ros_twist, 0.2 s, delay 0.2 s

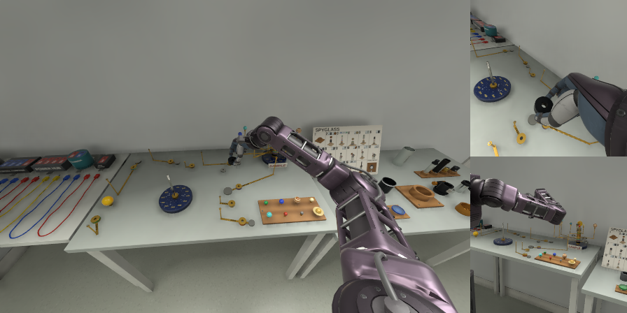R 562 -205 248, 1 37 -93, 100 -1 1, 20, tips 15 15 105, 13 59 105, 5 38 53, -8 36 48, -19 35 44. Base. Camera 129 -37 636, 72 -29 -63, -38 -93 0

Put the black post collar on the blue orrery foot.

twist: {linear: {x: 0.020, y: 0.013, z: -0.008}, angular: {x: -0.01, y: 0.02, z: 0.00}}
gripper: {position: 0.005}
thumb: {thumb_x: 0.000, thumb_y: 0.000, thumb_z: 0.000}
index: {index_x: 0.000, index_y: 0.000, index_z: 0.000}
middle: {middle_x: 0.000, middle_y: 0.000, middle_z: 0.000}
ring: {ring_x: 0.000, ring_y: 0.000, ring_z: 0.000}
little: {little_x: 0.000, little_y: 0.000, little_z: 0.000}
cmd_vel: {linear: {x: 0.146, y: 0.124}, angular: {z: 0.43}}
